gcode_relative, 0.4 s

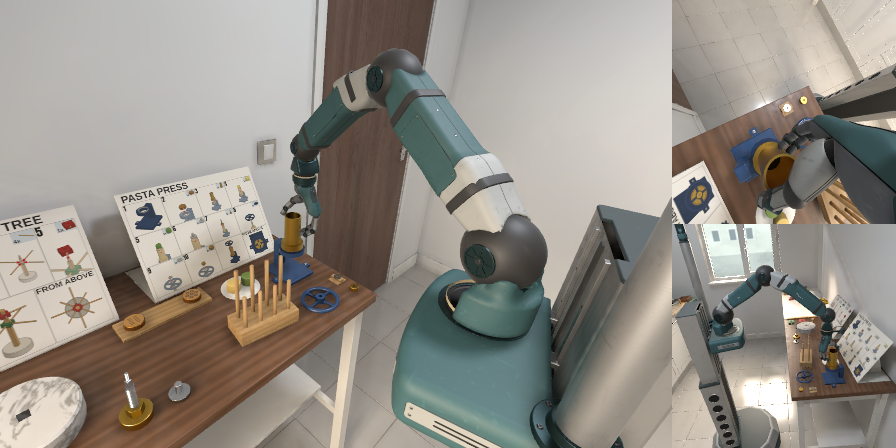R 602 -275 1044, 60 7 -80, -79 -10 -60, 64, tips 15 6 125, 24 83 125, 6 85 125. Base. Camera 78 519 1528, 39 -80 -45, -88 -47 8

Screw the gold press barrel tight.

G91 G1 X1.3 Y-1.4 Z0.3 A-0.1 B-0.1 C41.4 S75.9
M100 (thumb) 0.7 -1.8 0.1
M100 (index) 0.1 7.3 0.1
M100 (middle) 0.3 4.7 -0.1
